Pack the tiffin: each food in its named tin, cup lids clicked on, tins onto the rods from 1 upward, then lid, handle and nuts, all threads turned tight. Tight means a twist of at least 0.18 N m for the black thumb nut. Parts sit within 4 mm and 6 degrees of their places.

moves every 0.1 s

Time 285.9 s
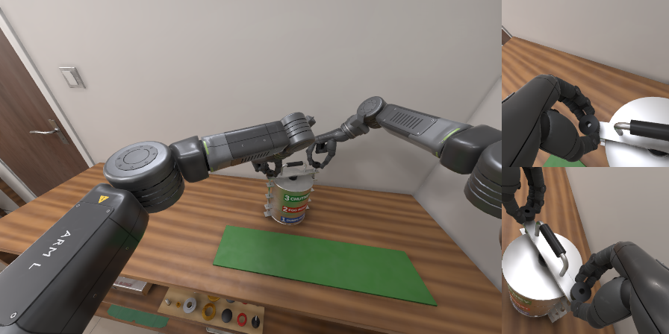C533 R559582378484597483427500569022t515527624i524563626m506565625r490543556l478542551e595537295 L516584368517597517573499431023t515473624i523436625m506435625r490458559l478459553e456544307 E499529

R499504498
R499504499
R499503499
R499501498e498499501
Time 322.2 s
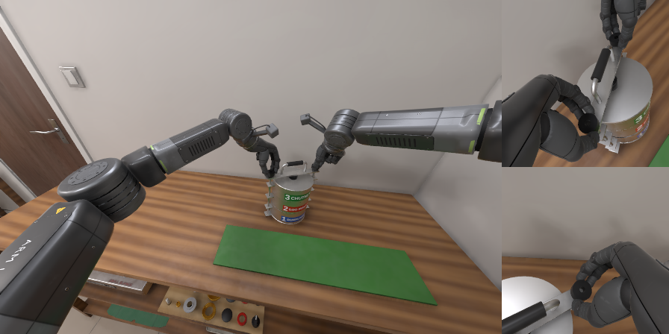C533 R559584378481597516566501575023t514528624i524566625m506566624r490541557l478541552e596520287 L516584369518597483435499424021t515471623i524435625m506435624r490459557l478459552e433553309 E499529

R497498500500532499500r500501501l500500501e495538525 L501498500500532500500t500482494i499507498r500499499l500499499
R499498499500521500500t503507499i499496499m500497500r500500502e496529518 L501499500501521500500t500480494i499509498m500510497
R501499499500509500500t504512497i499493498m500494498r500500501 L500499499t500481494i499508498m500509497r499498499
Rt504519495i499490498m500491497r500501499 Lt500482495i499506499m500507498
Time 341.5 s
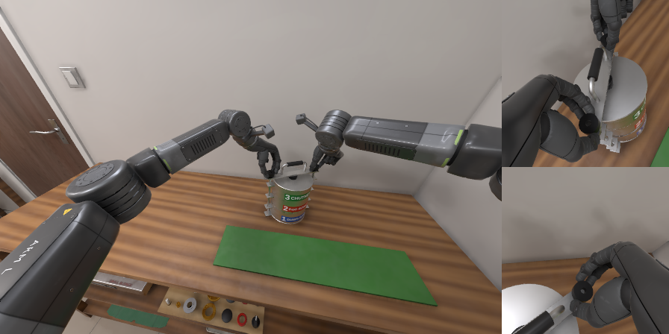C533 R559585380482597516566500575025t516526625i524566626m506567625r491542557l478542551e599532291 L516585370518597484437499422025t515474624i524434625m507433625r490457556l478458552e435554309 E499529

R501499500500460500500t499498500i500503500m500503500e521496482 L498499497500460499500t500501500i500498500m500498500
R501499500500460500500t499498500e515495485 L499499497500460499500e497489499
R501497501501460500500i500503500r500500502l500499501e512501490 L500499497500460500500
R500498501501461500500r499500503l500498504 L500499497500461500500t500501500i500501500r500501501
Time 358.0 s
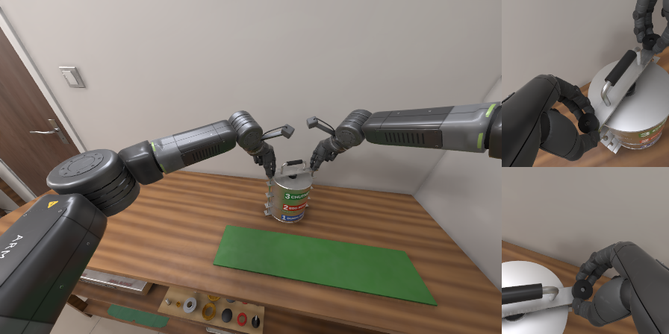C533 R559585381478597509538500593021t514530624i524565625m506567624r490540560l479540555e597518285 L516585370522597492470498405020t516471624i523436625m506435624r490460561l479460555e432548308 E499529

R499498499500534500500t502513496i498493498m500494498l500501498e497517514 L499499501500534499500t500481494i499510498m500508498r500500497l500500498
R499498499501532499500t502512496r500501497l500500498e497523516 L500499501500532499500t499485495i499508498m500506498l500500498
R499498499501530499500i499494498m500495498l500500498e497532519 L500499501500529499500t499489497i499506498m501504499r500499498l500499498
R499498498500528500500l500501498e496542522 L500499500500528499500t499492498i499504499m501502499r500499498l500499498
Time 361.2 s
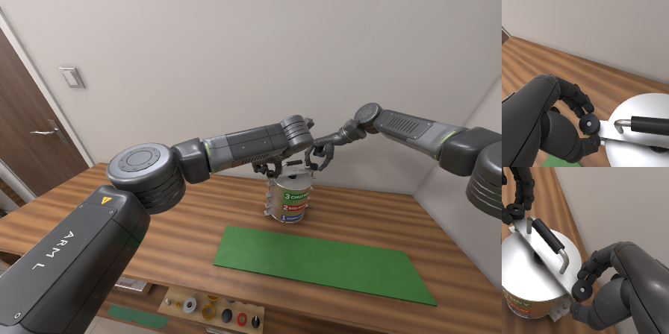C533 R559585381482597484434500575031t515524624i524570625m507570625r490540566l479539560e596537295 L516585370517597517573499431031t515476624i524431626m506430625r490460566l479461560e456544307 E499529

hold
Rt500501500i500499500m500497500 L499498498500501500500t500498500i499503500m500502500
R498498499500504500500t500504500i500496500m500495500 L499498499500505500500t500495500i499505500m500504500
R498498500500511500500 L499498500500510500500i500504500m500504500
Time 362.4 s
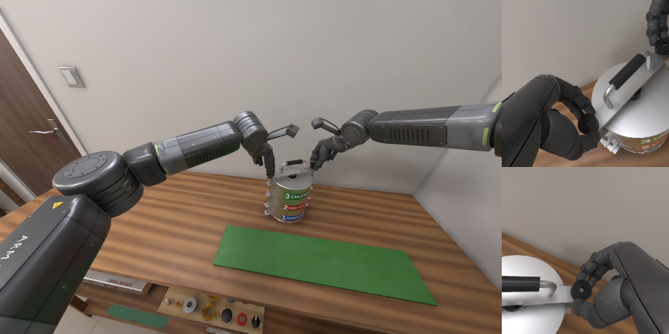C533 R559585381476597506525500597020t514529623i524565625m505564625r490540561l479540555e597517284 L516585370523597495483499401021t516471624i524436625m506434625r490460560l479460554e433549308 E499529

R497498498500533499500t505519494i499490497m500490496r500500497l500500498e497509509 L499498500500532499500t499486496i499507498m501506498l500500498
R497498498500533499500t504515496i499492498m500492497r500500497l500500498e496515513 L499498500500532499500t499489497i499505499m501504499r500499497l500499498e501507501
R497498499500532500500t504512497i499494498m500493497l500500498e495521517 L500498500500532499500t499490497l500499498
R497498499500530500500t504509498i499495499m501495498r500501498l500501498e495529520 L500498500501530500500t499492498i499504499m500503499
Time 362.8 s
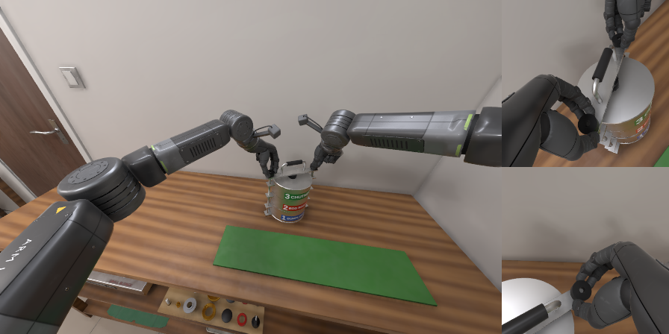C533 R559585381482597516566500575022t514528624i524565625m506564625r491540558l479540553e596523289 L516585370519597484440499420022t515472624i524436626m507434625r490459557l479459552e433552308 E499529

R496498499500529499500t504508499e496543523 L500498500501529500500t499494498i499503499m500502499r499499499l500499499
R498498498500523500500t504510498l500501499e497541519 L500498500500527500500t499495499i500502499r499498500l500500501
Rm499493498r499501499l500501499 L499498500500517500500r500499501
R499498498500503500500m499494498 L499498499500507500500t499490498i500503500
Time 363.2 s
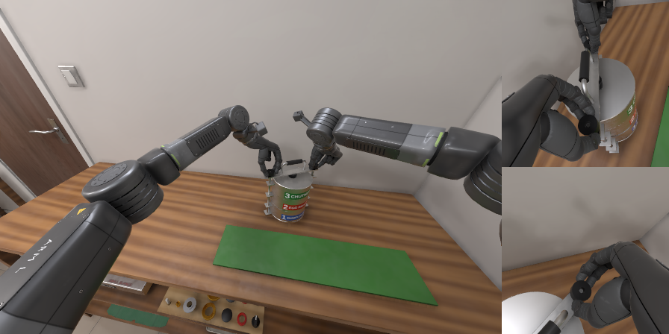C533 R559585380486597520583500556022t514528624i524565625m506564625r490541557l478541551e595535295 L517585370513597479419499442023t516473625i524436625m507435624r490458557l478459552e440554309 E499529

Rr499501499 L498498499t499485496i499505499m500504499
Rt504509498m500495498r500502499 Lt499484495i499506498m500505498r500499499l500500499
Rt503507499i499496499m500496499r500501500 L499499499501499500500t499488497i499505499m500504499
R499498499500496500500t501503500i500499500m500499500 L499499499501495500500t499496499i500502500m500501500r500500499l501500500
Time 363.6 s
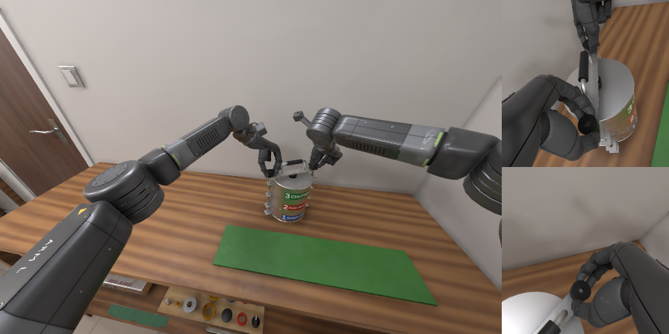C533 R559585380487597520582500557023t515528624i524566625m506565625r490543556l478541551e595535295 L517585370514597480419499442022t516473624i524436626m507435625r490457557l478459552e441555309 E499529

R499498499500490500500t499500500i500501500m500501500r500499500e505492494 L498498499500489500500t500501500i500499500m500499500r500501501l500500501
R500499500500478500500t500499500i500501500r500499500e513488487 L497499499500477500500t500501500i500498500m500498500
R500499500500466500500t500498500i500501500m500502500e520490482 L497499498500466500500t500502500i500497500m500498500
R500499500500460500500t500498500i500502500m500502500e520493482 L498499496500461500500t500502500i500497500m500497500
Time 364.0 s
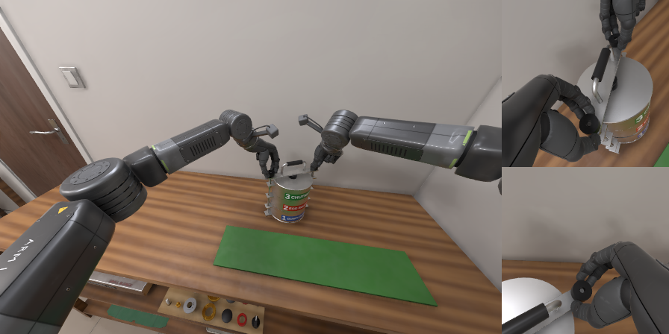C533 R559585381480597513555500583026t514526625i524567626m506567625r490542556l478541551e601532290 L516585370520597486447499415027t515475624i524433626m507432625r490458558l478459552e433553308 E499529

R501499500500460500500t500498500i500503500m500503500e515494485 L499499496500460500500t500503500i500497500
R500498501501460500500 L499499497500460500500m500499500e505495500
R500498501501461500500m500502500r500500502l500499501 L499499498500461500500t500501500i500498500r500501503l500500502
R500499501500462500500 L499500498500462500500r500503503l501503503
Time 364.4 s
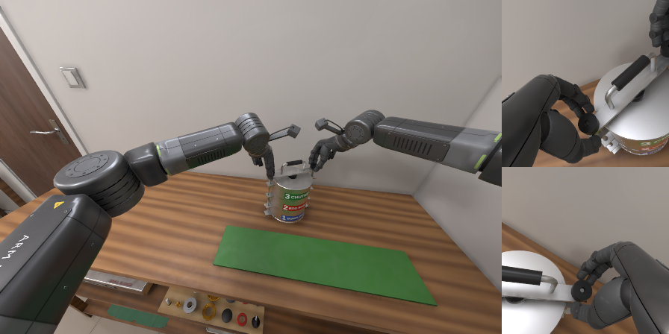C533 R559585381476597500500500600030t514524625i524570626m506570625r490541557l478541552e607534286 L516585370524597500502499400032t515477624i524430626m507431625r490459560l478459554e434549308 E499529

R500499501500463500500r500499506l500498505e499520508 L499498498500462500500t500499500r500503504l501502503
R499500500500463500500r500499504e489511513 L499499497500463500500r500501503l500500502
R497499499500462500500e478500517 L500498497500463500500m500499501r500500502l501500502
R497498499500463500500r500500502l501500502e467495523 L500499497500462500500r500500502
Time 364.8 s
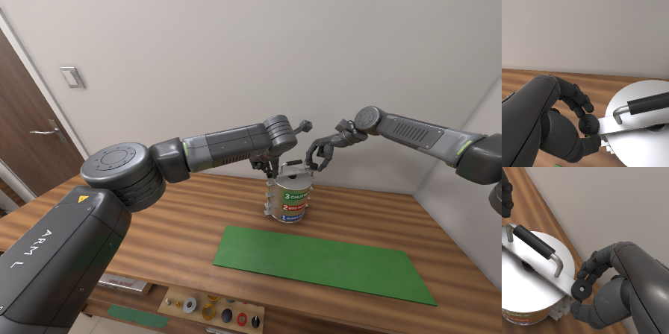C533 R559586381479597487448501586031t514524625i524570626m506570625r490541562l478539556e602539291 L516585370521597513554499416031t515476624i524430626m507430625r490461563l479461557e446545308 E499529

R497497499501473500500e472497517 L500499497500467500500r500500502l500500502
R497497499502487501500r500500502l501500502 L499499497500481500500l500500502
Rr500500502 Lr500499501
Rr500500502l500500502 Lr500499501
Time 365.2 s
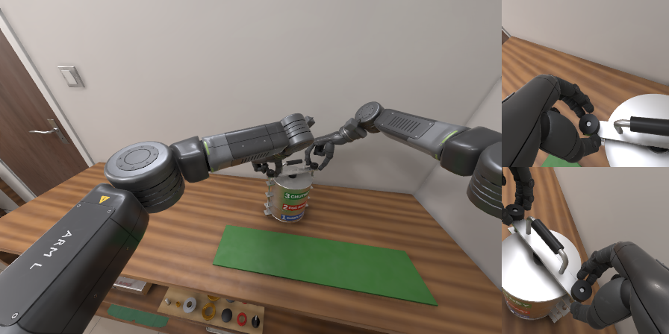C533 R559585381481597485434499575031t514524625i524570626m506570625r490541565l479539558e596537295 L516584369517597518573499431031t515476624i524430626m507430626r491461565l479461559e456544306 E499529

Rr500500502 Ll500500501
R499499499500501500500t501505500i500495500m500496500 L499500499500502500500t500496500i500505500m500505500
R499500499500506500500t501506500i500494500m500495500 L499501500500506500500t500495500i500506500m500506500
R499500499500513499500i500494500m500495500 L498501500500513500500t500495500i500506500m500506500
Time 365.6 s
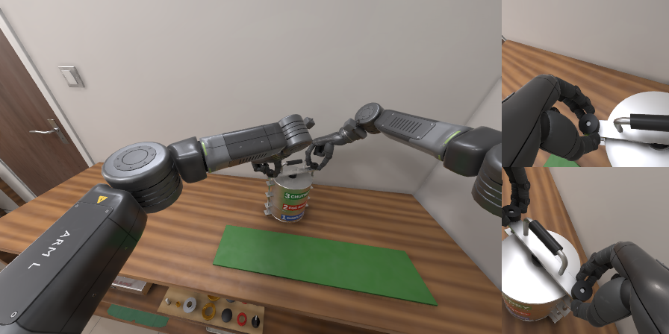C533 R559585381480597486439499579024t515527625i524566626m506566626r490541566l479539560e597537294 L516585370518597516568499427024t516473625i524435626m507434626r490460566l479461560e454544307 E499529

R499499498500524499500t501505499i499497499m500498499 L498500499500524500500t500498499i500502499m499502499
R499500497500533500500t501514496i499494498m500495498r500500497l500500498 L498500500499533500500t500489497i499505498m499505497r500500498l500500498
R499499497500537500500t503522493i498491497m500492496l501500497 L498500500499537500500t500481494i498509497m499508496r500500497l501500497
R498499498500537500500t503522493i498490497m500491496r500500497e489462487 L498499500500537499500t500478493i498511497m500509497
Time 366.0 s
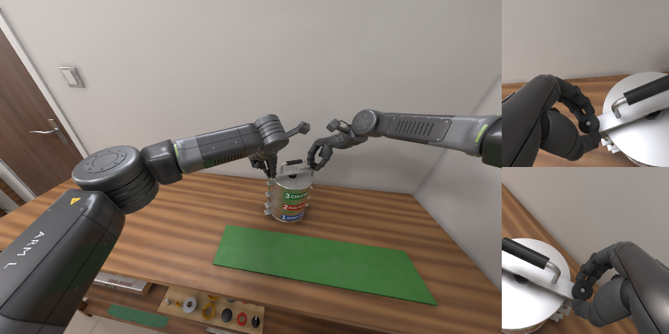C533 R559585381476597496482500598021t514529624i524565625m506566625r490540563l479539557e600525287 L516585370523597505526499404021t517471624i524435625m506435625r491460563l479461557e441546308 E499529

R499499498500533500500t504521493m500490496r500500497l501501497e486470492 L499499500500533499500t499479493m500509497r500500497l501499497
R499499498500530500500r500500497e491484496 L499499501500530499500i499512496r500500497
R499499498500525500500t505521493i499489497r500500497l500500498e496496500 L499499500500524499500t498479493m500510496l500500498
R500498499500518500500r500500497l500500498e498501502 L499499500500517500500r500500497l500500498
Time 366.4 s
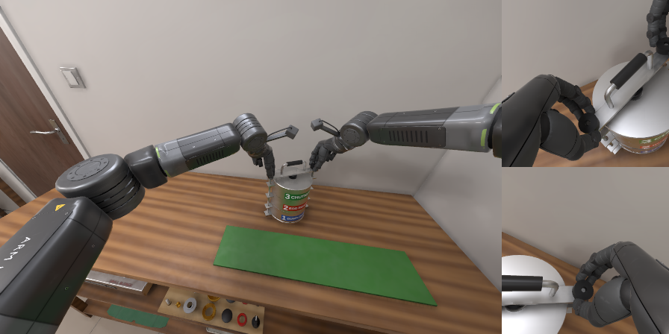C533 R559586381477597506521499598021t513530624i524565625m507567625r490540560l479540554e597517285 L516586370524597496487499401021t518471624i524435625m506436625r491460560l479460555e433550308 E499529

R500498499500513500500e499502502 L499499500500513500500
R500499499500512500500i498490497r500501497l500501498e499503503 L499498499500511500500t497479493i498511497m500509497r499499497l500499498
R499499499500512500500e499504503 L499498499500511499500
R499498498500512500500t506520494i498491497e499504503 L499499499500511499500
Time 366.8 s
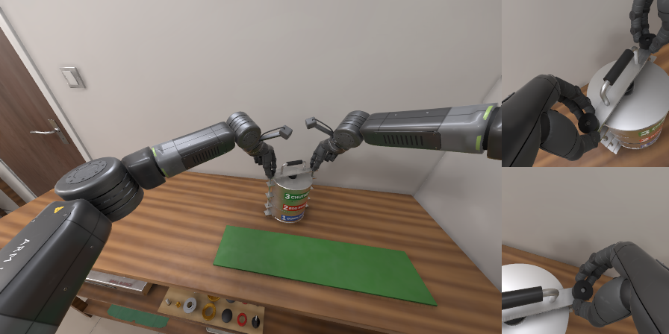C533 R559585381478597510538499593021t514529624i525564625m507567625r490541557l479541552e597518285 L516586370523597492470499405021t517471624i524436625m506435625r490459557l478459552e432552308 E499529

R500498498500512500500t506519494r499501499l500501499e499505504 L499499500500511500500t498479493r500499499l500499499
R499499498500519500500e498511509 L499499500500519500500
R498499498500529500500e497522516 L500499500500530500500
R498499498500532500500e497531520 L500499500500533500500t497479493r500498499l500500499
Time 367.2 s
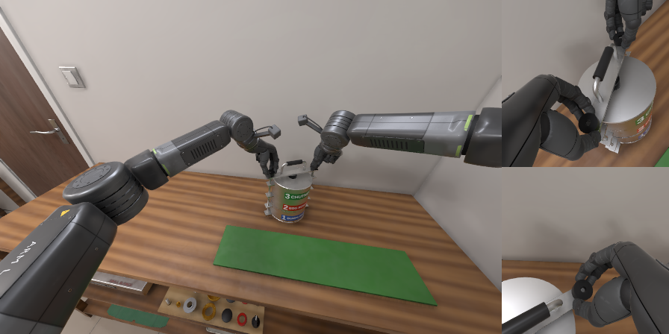C533 R559585381482597516566499575021t513530624i525564625m507567625r490542556l478542551e596523289 L516586371519597485440499420020t517471624i524436625m506437624r490459557l478458552e433555309 E499529

R498498498500529500500e496539522 L500499500500529499500
R500498497500522500500e497538518 L501498499500526500500t496479493m501506498
R500498498500511500500t507520494r500501499 L501498498501518500500
R500498498 Lt495480493
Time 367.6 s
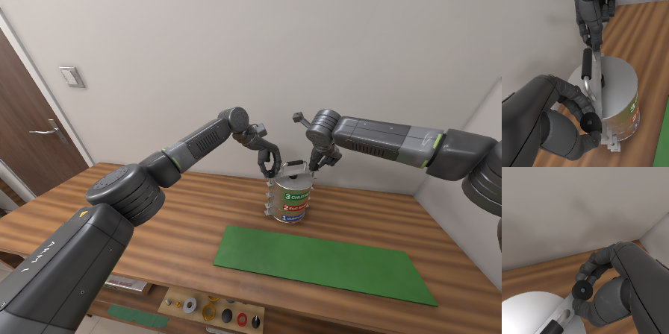C533 R559586380487597520583500556021t514529624i525564625m507566625r490542556l478542551e596536295 L516586371514597480419499441020t517471624i525435625m505437624r490457556l478459551e441556309 E499529

L499498498500499500500
R499498498
hold
hold
hold
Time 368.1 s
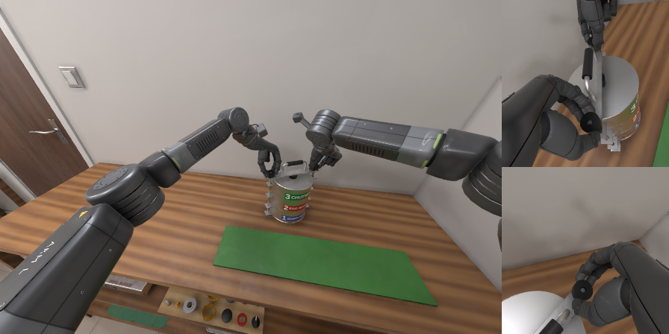C533 R559586380487597520583500556021t514529624i525565625m507566625r490543556l478542551e596536295 L516586371514597480420499439020t517471624i525435626m506437624r490457556l478459551e441556309 E499529

Rt506516495i498492498m499492497 Lt496484495i498510497m501504499
Rt502506499i499497499m500497499 Lt498494498i499504499m500502499
Rt500499500i500501500m500501500 Lt500501500i500499500m500499500
Rt500499500i500501500 Lt500501500i500499500m500499500
Rt501499500i500502500m500502500 Lt500501500i500498500m500498500
Rt501498500i500502500m500502500 Lt500502500i500498500m500498500
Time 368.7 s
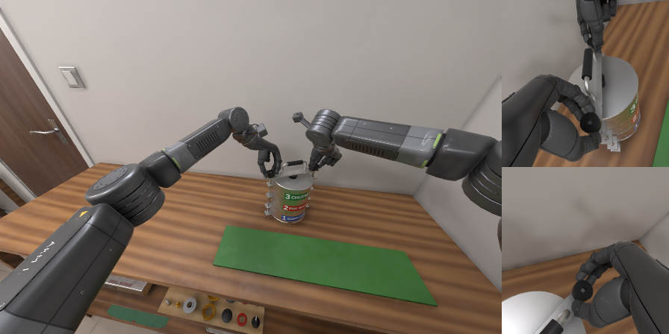C533 R559585381487597520583500556026t514527624i525567625m506569625r490543556l478542551e595536295 L516586371514597480420499440025t517474624i525432626m505435625r490457556l478459551e441556309 E499529

Rt500496500i500503500m500503500 Lt500504500i500496500m500496500
Ri500503500r500499501l500499501 Lt500503500
Rt500498500m500501500r500497503l500499504 Lt499502500i499498500m500497500r500501502l500501501
Ri499501500m500499500r500498506l500499503 Lt498500500m501498500r500502506l501502505
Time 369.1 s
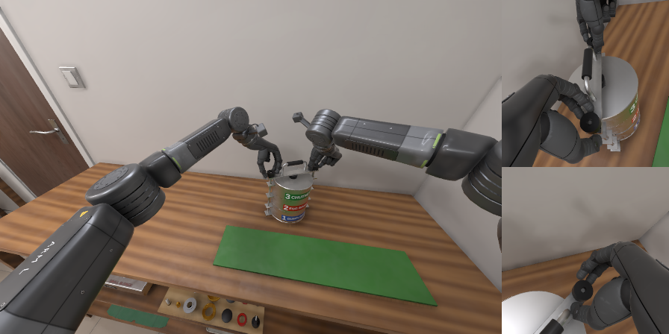C533 R559585381487597520583500556032t514524624i525570626m506571625r490540558l478540553e595536295 L516586371514597480420499440032t517477624i524429626m506431625r490458557l478459552e441556309 E499529

R499499499500499500500m500499500l501499505 L499499498500499500500i499501499r500501505l501501504
R499499499500495500500r500500503l501499504 L499499498500495500500t499500500i500501500r500503504
R499498499500490500500t501500500r500500502l501499504e505492494 L498499498500490500500r500502504l501502503
R500498499500478500500r500500502l500500502e513488487 L498499498500478500500l501502503
